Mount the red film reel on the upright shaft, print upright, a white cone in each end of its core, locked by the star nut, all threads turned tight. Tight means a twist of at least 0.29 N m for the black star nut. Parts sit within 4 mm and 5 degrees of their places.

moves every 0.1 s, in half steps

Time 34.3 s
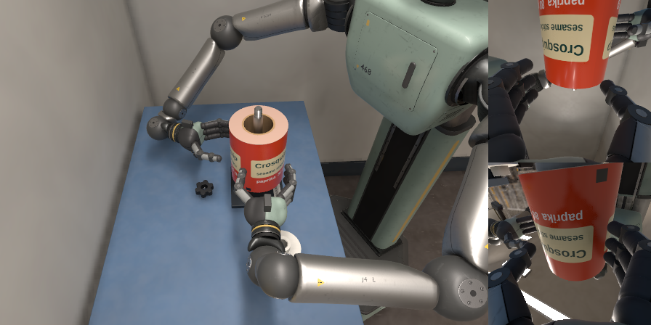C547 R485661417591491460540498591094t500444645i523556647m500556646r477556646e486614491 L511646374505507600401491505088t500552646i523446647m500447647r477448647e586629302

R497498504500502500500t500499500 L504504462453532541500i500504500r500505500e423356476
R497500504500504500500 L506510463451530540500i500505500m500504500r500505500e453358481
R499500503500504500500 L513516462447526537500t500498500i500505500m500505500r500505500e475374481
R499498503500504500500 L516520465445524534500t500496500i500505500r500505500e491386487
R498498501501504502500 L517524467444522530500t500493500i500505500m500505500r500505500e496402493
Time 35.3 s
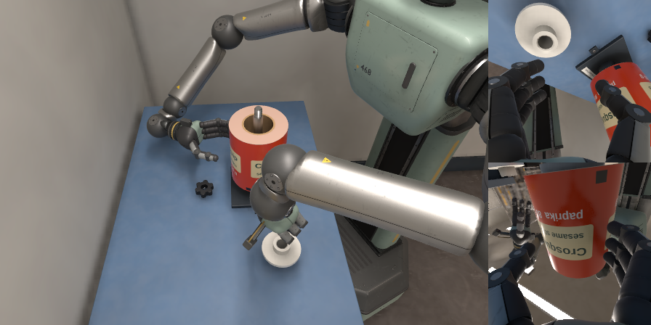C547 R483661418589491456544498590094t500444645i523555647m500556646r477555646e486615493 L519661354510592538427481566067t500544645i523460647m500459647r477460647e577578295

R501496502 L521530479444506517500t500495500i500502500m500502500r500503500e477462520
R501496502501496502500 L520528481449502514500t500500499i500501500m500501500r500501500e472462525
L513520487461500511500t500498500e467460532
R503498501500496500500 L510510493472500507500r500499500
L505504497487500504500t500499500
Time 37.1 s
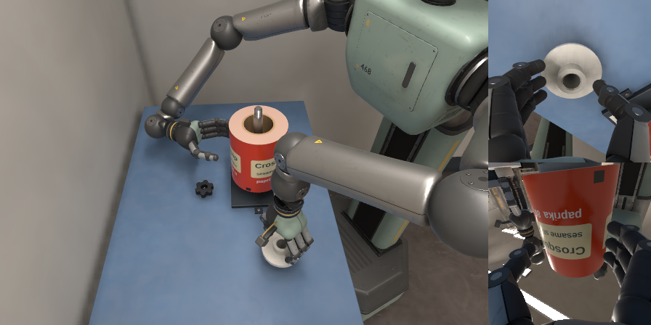C547 R483661418591492459541499591094t500444645i523555647m500556646r477556646e486614491 L523679349501600500429501571063t500541645i523461647m500461647r477461647e568575302

L504528500t500493500i500504500m500504500r500504500
L502514499t500499500i500501500m500501500r500501500
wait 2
Lt500498500i500502500m500502500r500502500
Lt500494500i500506500m500506500r500505500
Lt500491500i500509500m500509500r500509500
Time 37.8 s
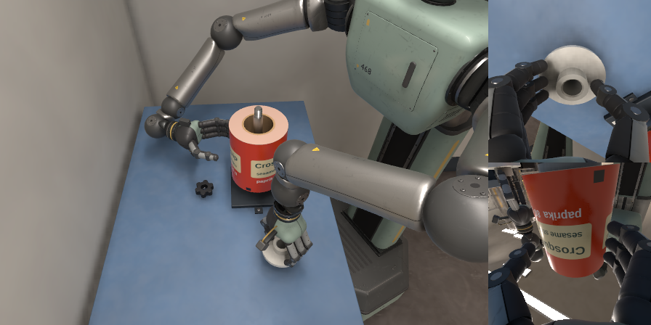C547 R483661418591492459541499591094t500444645i523555647m500556646r477556646e486614491 L523683349501600500429501571056t500538645i523464647m500463647r477464647e567577301

Lt500489500i500511500m500511500r500511500
Li500511500m500511500r500512500
Lt500502500i500511500m500511500r500511500
Lt500495498i500500499m500502499r500500499
Lt500486495i500502498m500505497r500501498
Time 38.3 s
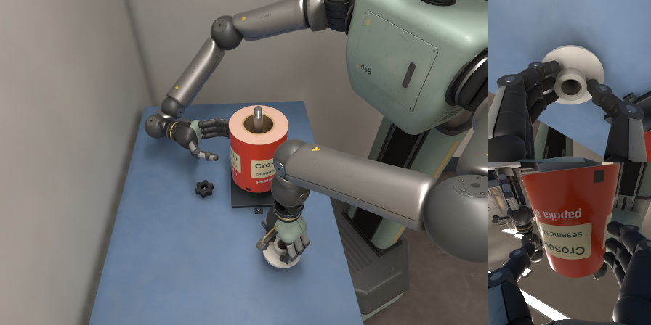C547 R483661418591492459541499591094t500444645i523555647m500556646r477556646e486614491 L523683349501600500429501571039t500531645i523478647m500474648r477479647e567577301

Lt500477492i500504497m500508496r500504497
Lt500480493m500511496
L503498501t500482495i500506499m500517496r500509498
Lm500519496r500510498
Li500503500
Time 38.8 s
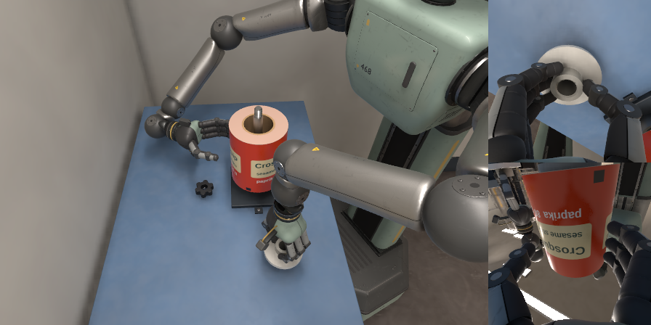C547 R483661418591492459541499591094t500444645i523555647m500556646r477556646e486614491 L523683349501600500429501571037t500524643i523483644m500470647r477476645e567577302

hold
hold
R495498503495508503500 L502476499
R487496504492520506500 L503448501502500499500
R477494503487534511500 L500420504513496503500e532458484
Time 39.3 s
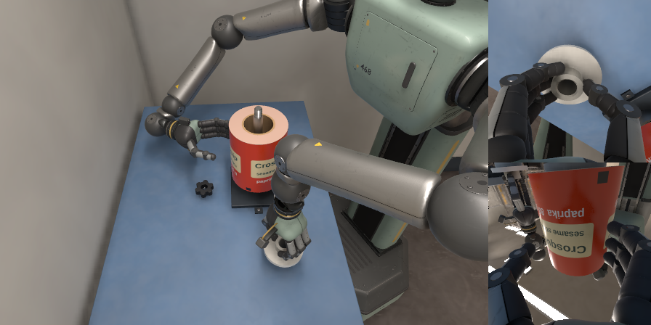C547 R482661418589492455545501589094t500444645i523555647m500556646r477556646e487614494 L523680349501600500429501571037t500525644i523485644m500470647r477477646e568575301

R466492499487548513500 L499402507524492504500
R461492493493556517500 L497394513527492505500
R460490486503558521500t500501500i500498500m500498500r500498500 L494388519526492503500
R463492480518552522500t500502500i500499500 L493388526523492502500
R467496478531544523500t500508500i500496500m500496500r500496500 L492392529521492501500
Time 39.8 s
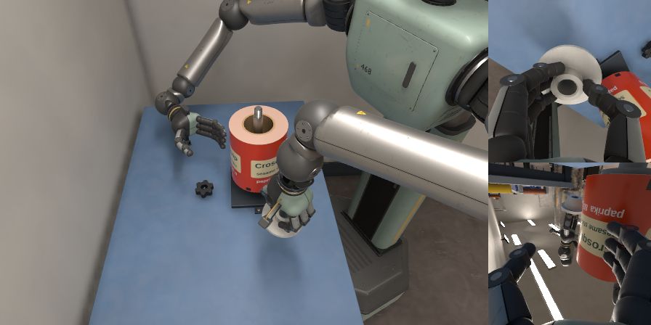C547 R471660415561502421578514560093t500444645i523555647m500555646r477555646e491606513 L521653353497598520425485564037t500525644i523485644m500470647r477477646e582564295

R475502477543532523500t500502500i500498500e499408530 L492394533518492500500e513464505
R482508478551520526500t500503500i500495500m500495500r500494500e496414511 L489394541516492501500e505462511
R490512480556508528500i500495500m500495500r500495500e489424487 L488398548513492500500e494462519
R496512482557500530500t500502500i500495500m500495500r500494500e483438470 L486402554511492499500e486462525
R500512482555494531500t500502500i500495500m500495500r500495500e477448453 L485406561507492496500e474458533
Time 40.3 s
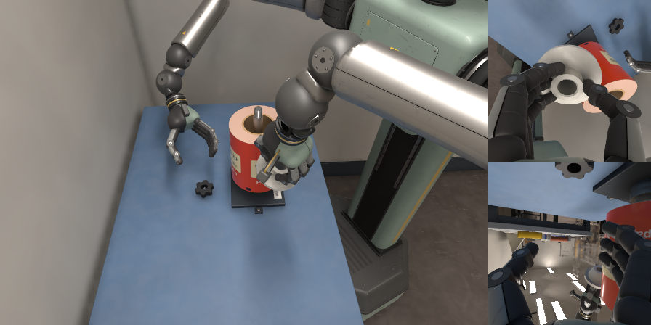C547 R465664409536553424586512550083t500448645i523549647m500548646r477548646e490585514 L517622366495594534420475554037t500525644i523485644m500470647r477477646e583554298

R503514483555488531500t500504500i500495500m500495500r500495500e472450434 L485414570503492496500e468446547
R505516484555484531500i500495500m500495500r500495500e470444412 L482420580498490496500e462436563
R507518483552482532500t500505500i500495500m500495500r500495500e472448402 L483430587493490495500e460426582
R512520483550480533500i500495500m500495500e475454392 L483442596484492495500e451424604
R513524485548478534500t500504500m500497500e480470387 L482456603478490495500e450422629
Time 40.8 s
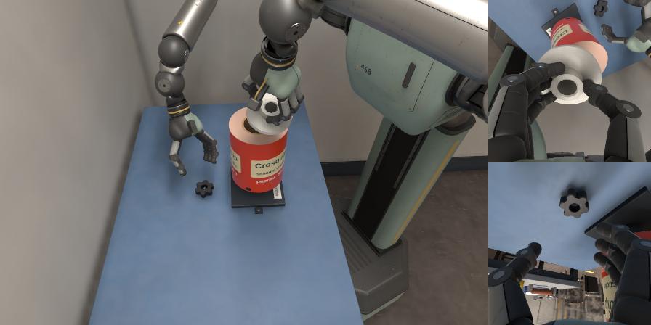C547 R465670406523590463574508567071t500453645i523542647m500541646r477541646e483571493 L512603388496596529414482548037t500525644i523485644m500470647r477477646e573536318

R513528487545476533500t500504500e487480384 L480474604472490494500e458424655
R513528487540478531500t500504500 L482488594468490494500e472430673
R511526490533482526500t500500499 L488498566469492495500e483452651
R510522493523486520500t500505500i500497500m500497500r500497500 L494500538474494497500m500519495r500511497e491476612
R508514494512492512500t500501500i500499500m500499500r500499500 L499500516e493494559
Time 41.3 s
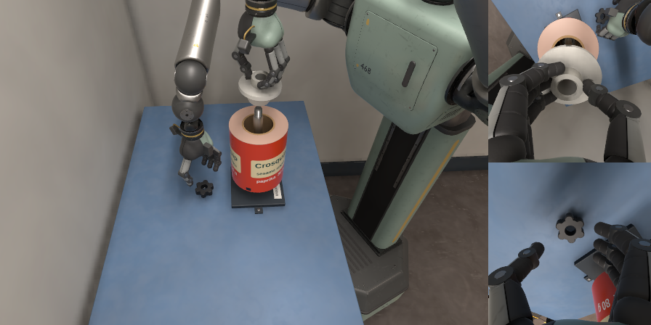C547 R467677404502600496560501580066t500456645i523540647m500540646r477540646e482567468 L508600408500600503410499544037t500525644i523485644m500470647r477477646e566520358

Rt500502500i500499500m500499500r500499500
Rt500501500i500501500m500501500r500501500 L503498496501500502500
hold
R503498501
hold
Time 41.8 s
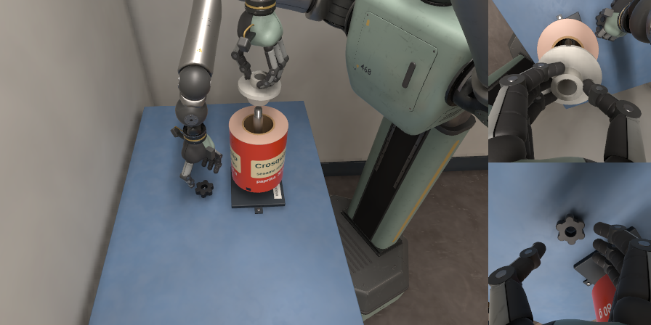C547 R467678404499600500558501581063t500458645i523539647m500539646r477539646e482567466 L507600409500600500410500543037t500525644i523485644m500470647r477477646e566520359

hold
hold
L505496497
hold
hold
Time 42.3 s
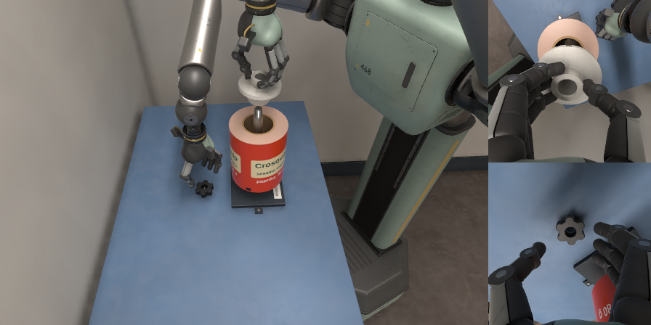C547 R467678404499600500558501581063t500458645i523539647m500539646r477539646e482567466 L507600409500600500410500544037t500525644i523485644m500470647r477477646e566520359

hold
L503500496499500498500t500481493m500516496r500508498
L502504495497500495500
L500512496497500495500
L500518496497500495500
L503524496498500496500
